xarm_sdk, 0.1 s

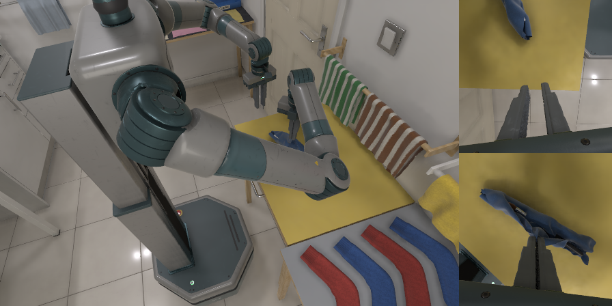R 512 22 881, 0 0 -100, 66 -75 0, 2. L 459 242 893, 0 0 -100, -99 -15 0, 20. Base. Camera 132 -585 1641, 12 63 -77, 95 -30 -9
right.set_servo_cartesian([511.7, 21.6, 881.4, 179.8, 0.1, 41.4])
right.set_gripper_position(13)
left.set_servo_cartesian([458.6, 241.8, 892.5, -179.9, 0.2, -81.1])
left.set_gripper_position(135)
base.move(0.0, 0.0, 0.0)

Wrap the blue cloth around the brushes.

right.set_servo_cartesian([513.4, 22.4, 882.0, 179.8, 0.2, 41.1])
right.set_gripper_position(0)
left.set_servo_cartesian([458.7, 242.0, 892.4, -179.9, 0.2, -81.1])
